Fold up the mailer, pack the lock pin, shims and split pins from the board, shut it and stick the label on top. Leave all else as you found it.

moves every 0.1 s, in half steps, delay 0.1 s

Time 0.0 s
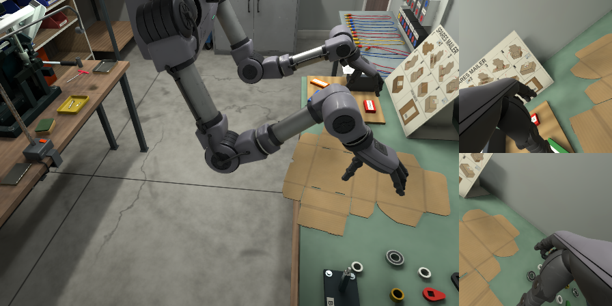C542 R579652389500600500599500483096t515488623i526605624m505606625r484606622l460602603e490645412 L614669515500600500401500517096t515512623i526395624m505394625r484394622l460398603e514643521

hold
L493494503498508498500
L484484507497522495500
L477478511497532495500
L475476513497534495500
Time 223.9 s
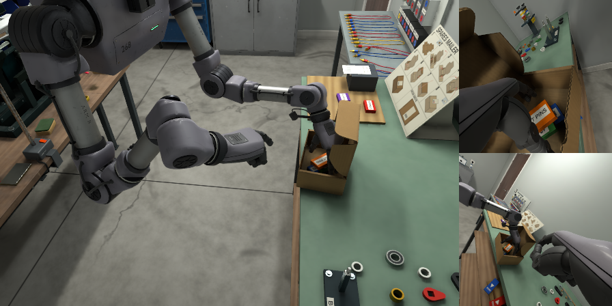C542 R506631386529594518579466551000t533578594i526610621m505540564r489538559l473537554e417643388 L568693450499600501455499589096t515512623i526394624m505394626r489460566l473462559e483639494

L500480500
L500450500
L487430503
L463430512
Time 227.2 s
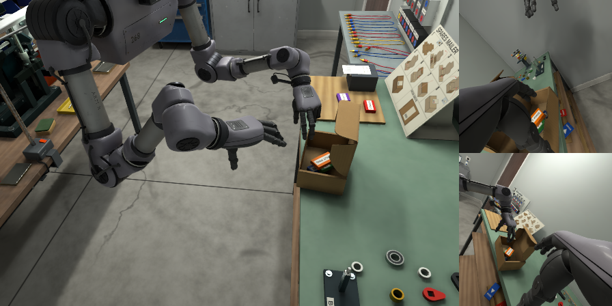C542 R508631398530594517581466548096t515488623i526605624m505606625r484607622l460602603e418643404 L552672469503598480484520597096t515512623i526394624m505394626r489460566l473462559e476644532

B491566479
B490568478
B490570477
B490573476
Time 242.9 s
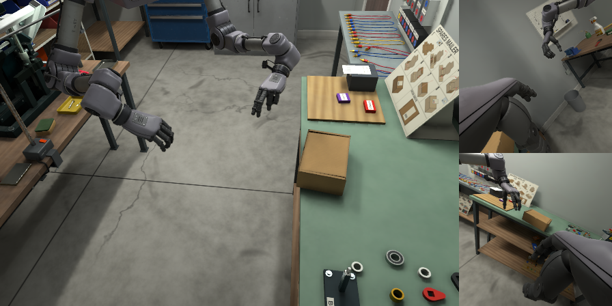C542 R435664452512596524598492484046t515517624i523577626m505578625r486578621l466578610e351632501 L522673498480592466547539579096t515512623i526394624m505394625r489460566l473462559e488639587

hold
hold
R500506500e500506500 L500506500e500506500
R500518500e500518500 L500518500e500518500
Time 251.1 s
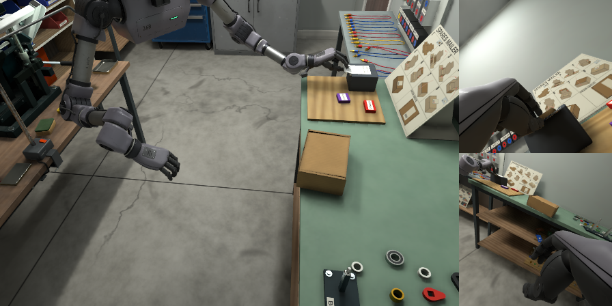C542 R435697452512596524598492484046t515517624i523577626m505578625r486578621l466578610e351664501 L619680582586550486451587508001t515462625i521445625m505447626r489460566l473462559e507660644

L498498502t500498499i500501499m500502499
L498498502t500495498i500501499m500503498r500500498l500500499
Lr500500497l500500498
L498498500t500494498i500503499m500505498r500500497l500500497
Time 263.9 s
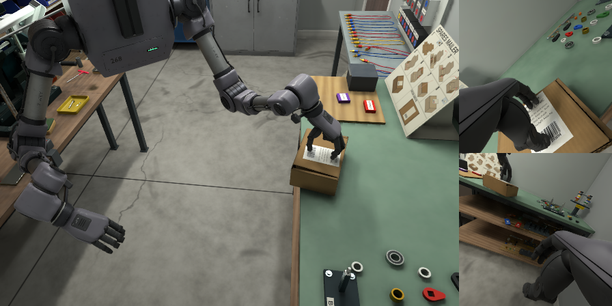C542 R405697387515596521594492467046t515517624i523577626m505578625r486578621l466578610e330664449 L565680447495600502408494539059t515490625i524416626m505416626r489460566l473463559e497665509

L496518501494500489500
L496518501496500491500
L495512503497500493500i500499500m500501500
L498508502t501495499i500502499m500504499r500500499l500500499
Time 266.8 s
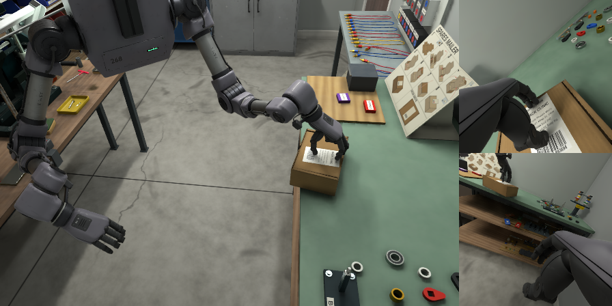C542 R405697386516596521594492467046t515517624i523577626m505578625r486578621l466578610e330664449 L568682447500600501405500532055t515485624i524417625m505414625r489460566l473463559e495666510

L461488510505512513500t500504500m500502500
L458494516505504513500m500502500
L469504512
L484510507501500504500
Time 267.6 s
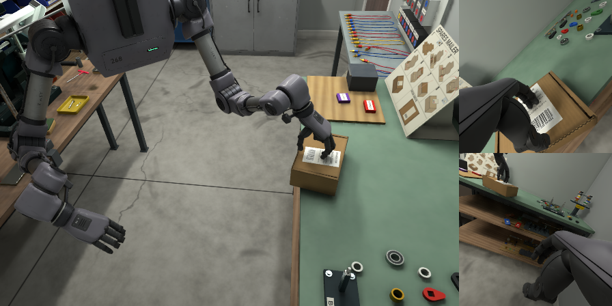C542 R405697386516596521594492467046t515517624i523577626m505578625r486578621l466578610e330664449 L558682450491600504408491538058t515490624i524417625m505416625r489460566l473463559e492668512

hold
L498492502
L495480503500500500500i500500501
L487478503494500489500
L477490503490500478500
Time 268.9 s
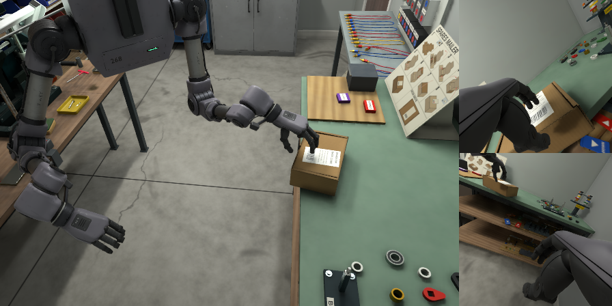C542 R405697386515596521594492467046t515517624i523577626m505578625r486578621l466578610e330664449 L549681451535593485414538536058t515490624i524417626m505417625r489460566l473463559e464677522

L488522499486500468500
L488522497488500471500
L501514494492500482500
L518506492
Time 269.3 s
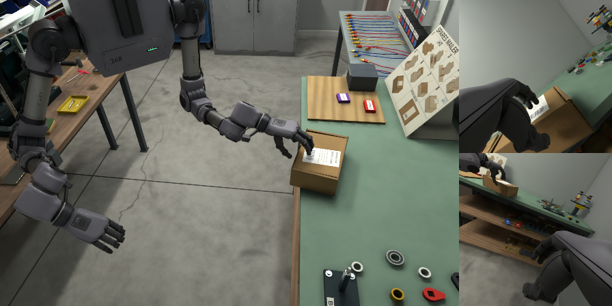C542 R404697387515596521594492467046t515517624i523577626m505578625r486578621l466578610e330664449 L548685450554581478425558531058t515490624i524417625m505417625r489460566l473463559e455678531

L528500492
L528500492
L526500491500500500500
L528500492
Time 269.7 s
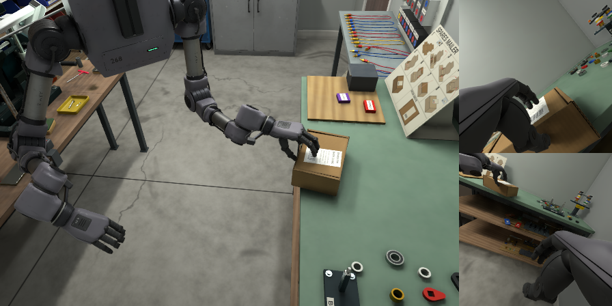C542 R405697386516596521594492467046t515517624i523577626m505578625r486578621l466578610e330664449 L553685448554581477425559531059t515490624i524417625m505417625r489460566l473463559e460678530

L528500492
L526502493t499499501
L515500495
hold
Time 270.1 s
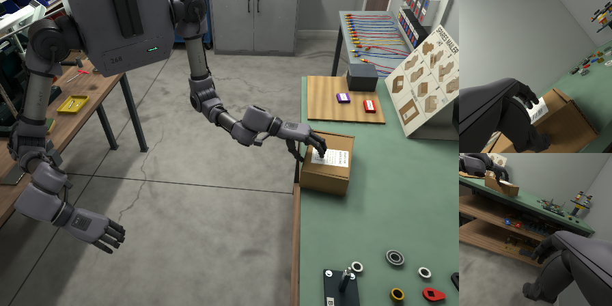C542 R405697386516596521594492467046t515517624i523577626m505578625r486578621l466578610e330664449 L558685447554581477425559531059t515491624i524417625m505417625r489460566l473463559e466678529

Lt500498500
Lt500498500
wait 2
L490482510504494509500
L479460520508488520500
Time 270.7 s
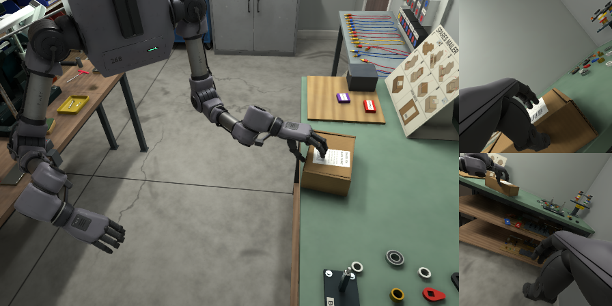C542 R405697386516596521594492467046t515517624i523577626m505578625r486578621l466578610e330664449 L558685447554581478425558531058t515490625i524417625m505417625r489460566l473463559e467678529

L477444520511490527500
L485440513512496531500t500501499
L492438510512500531500
L494436509512502531500t500501500
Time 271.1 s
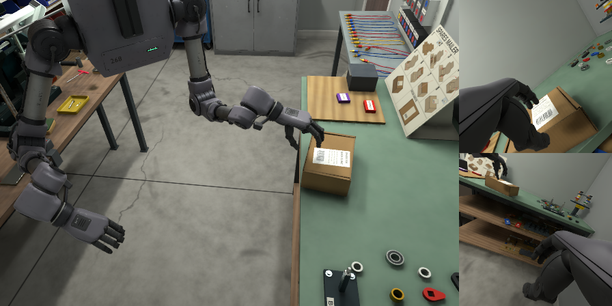C542 R405697386516596521594492467046t515517624i523577626m505578625r486578621l466578610e330664449 L553672451536593487413538531058t515489624i524417625m505417625r489460566l473463559e468676518

L492438510512500531500
L490442510512500531500
L492462507508500520500
hold
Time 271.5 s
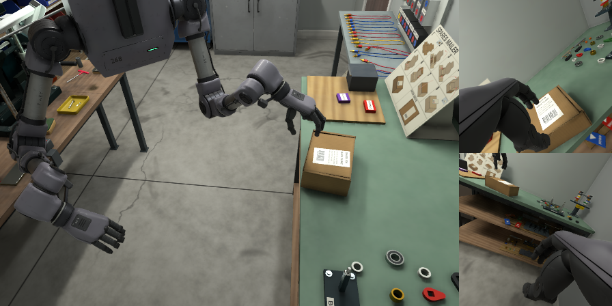C542 R405697386516596521594492467046t515517624i523577626m505578625r486578621l466578610e330664449 L551662453518598493408519533058t515490624i524417625m505417625r489460566l473463559e477672511

hold
hold
hold
hold
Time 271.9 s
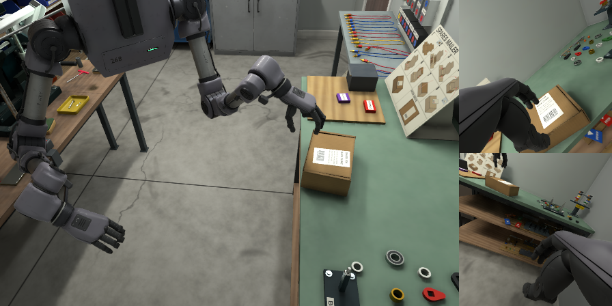C542 R405697386516596521594492467046t515517624i523577626m505578625r486578621l466578610e330664449 L551662453517598494407518533058t515490625i524417625m505417625r489460566l473463559e479671509

hold
hold
hold
hold
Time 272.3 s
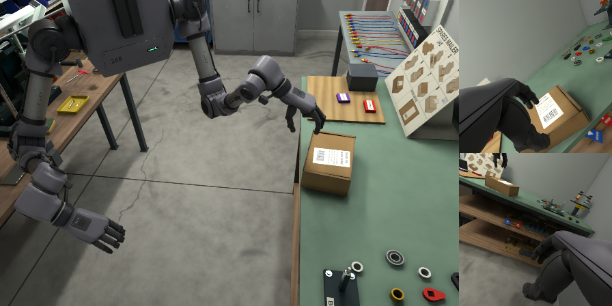C542 R405697386516596521594492467046t515517624i523577626m505578625r486578621l466578610e330664449 L551662453517598494407518533058t515490625i524417625m505417625r489460566l473463559e479671509

hold
hold
hold
hold
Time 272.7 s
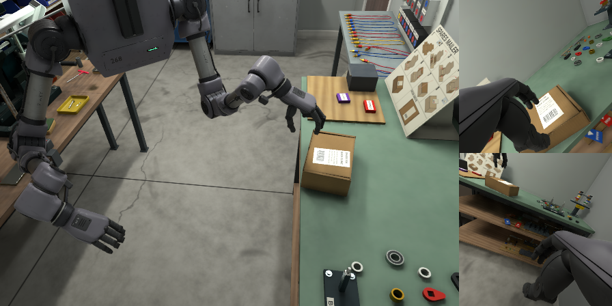C542 R405697386516596521594492467046t515517624i523577626m505578625r486578621l466578610e330664449 L551662453517598494407518533058t515490625i524417625m505417625r489460566l473463559e479671509

done
